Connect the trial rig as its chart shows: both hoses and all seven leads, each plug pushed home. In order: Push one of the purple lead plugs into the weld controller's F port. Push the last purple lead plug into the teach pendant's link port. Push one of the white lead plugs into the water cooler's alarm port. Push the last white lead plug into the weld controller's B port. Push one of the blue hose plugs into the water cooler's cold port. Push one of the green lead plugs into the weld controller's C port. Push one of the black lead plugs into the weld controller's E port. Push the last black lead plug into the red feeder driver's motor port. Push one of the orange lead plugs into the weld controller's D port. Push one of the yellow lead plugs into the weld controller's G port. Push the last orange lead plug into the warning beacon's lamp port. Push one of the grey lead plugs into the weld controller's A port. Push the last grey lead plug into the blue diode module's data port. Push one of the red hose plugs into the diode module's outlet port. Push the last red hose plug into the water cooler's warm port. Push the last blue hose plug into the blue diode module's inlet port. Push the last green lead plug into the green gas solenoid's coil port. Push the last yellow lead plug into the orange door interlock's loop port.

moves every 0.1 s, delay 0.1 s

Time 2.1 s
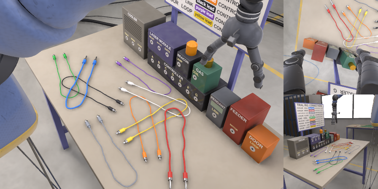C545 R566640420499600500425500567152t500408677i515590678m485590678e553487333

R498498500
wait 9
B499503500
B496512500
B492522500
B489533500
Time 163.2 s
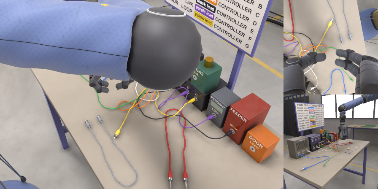C545 R463685439495600508402497480025t500476659i515523660m485523660e501562338

R474544486500478501500e499519503
R481541490500482501500
R486535492500487501500
R491529495500492500500
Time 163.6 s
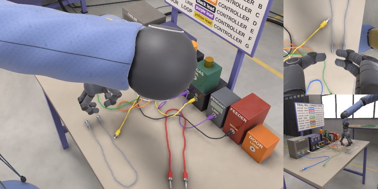C545 R454704434492600505412495453025t500476659i515523660m485523660e501571341

R495522497501495500500
R498514499
R498507499
R498502500500500500500
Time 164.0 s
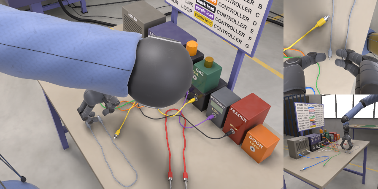C545 R453711433491599505414495449025t500476659i515523660m485523660e500575342

hold
hold
hold
R500500501500500499500
R500503501501500499500
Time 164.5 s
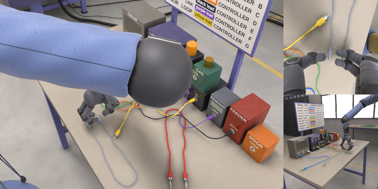C545 R453712433491599505414495449025t500476659i515523660m485523660e500575342

R500504501501500498500
R501503500501500498500
R500503500501501498500
R499504500501501498500
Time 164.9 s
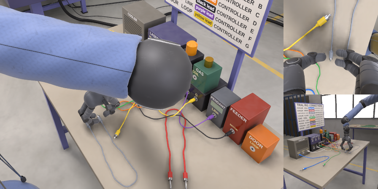C545 R454714434493600506414497449025t500476659i515523660m485523660e500576342

R499504501501500498500
R500504501
R499504500
R499504500
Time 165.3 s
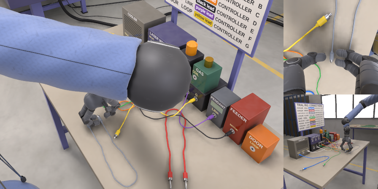C545 R454716434495600507414500449025t500476659i515523660m485523660e500578342

R499504500e500501499
R498503500e501498500
R498501500e500500499
hold
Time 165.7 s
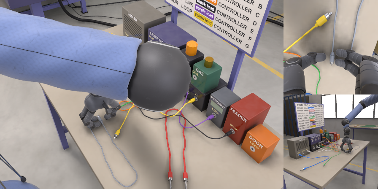C545 R454719434495600507414500449025t500476659i515523660m485523660e500578343

hold
hold
hold
Rt500507500i500494500m500495500
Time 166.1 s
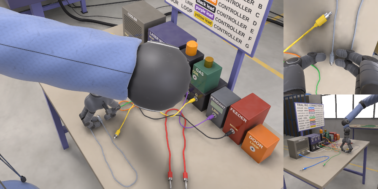C545 R454719434495600507414500449025t500476659i515523660m485523660e500578343

hold
Ri500494500m500494500
Rt500503500i500494500m500494500
Rt500502500i500494500m500494500
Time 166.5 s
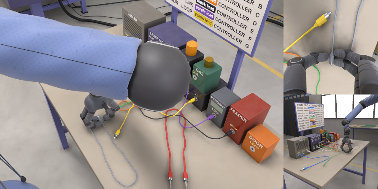C545 R454719434495600507414500449012t500482659i515517661m485517660e500578343

Rt500503499i500494499m500494499
Rt500504499i500494499m500494499
Rt500499500i500495500m500499500
Rt500503497i500497498m500496498
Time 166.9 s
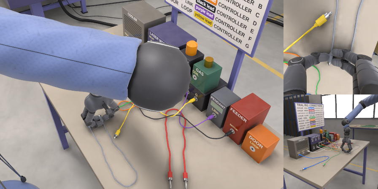C545 R454719434495600507414500449005t500484659i515511660m485512661e500578343

Rt500508495i500494496m500493496
Rt500507496i500496497m500495497
Rm500494497
Rt500507496i500496498
